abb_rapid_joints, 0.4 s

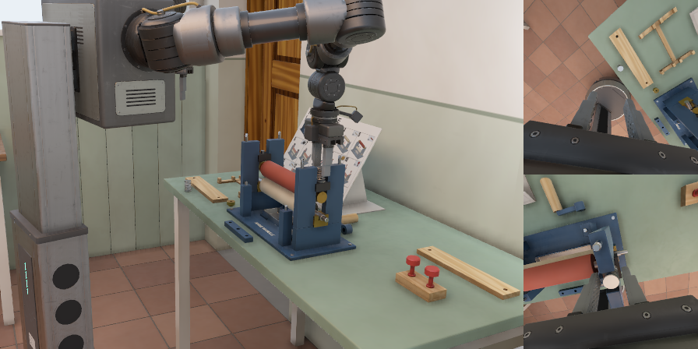R joints 106 45 -121 117 -67 2 -10, 462 -317 217, 0 1 -100, -20 -98 -1, 35. L joints 126 49 -123 129 -72 15 14, 416 332 323, 0 0 -100, 48 -88 0, 43. Torso joints 840. Base. Camera -504 -1303 582, 60 76 -27, 79 -61 3
T_ROB_R: MoveAbsJ [106.2,44.6,-120.9,116.5,-67.3,1.8,-9.5], vmax, fine, tool0;
T_ROB_R: g_MoveTo 34.6;
T_ROB_L: MoveAbsJ [125.5,49.4,-122.6,129.2,-72.3,14.6,14.1], vmax, fine, tool0;
T_ROB_L: g_MoveTo 42.6;
Set_torso [839.8];
Set_base [0.0,0.0,0.0];

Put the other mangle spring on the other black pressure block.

T_ROB_R: MoveAbsJ [107.2,44.7,-120.5,117.1,-68.0,2.7,-9.1], vmax, fine, tool0;
T_ROB_L: MoveAbsJ [124.4,49.3,-122.8,129.0,-71.8,13.5,14.1], vmax, fine, tool0;
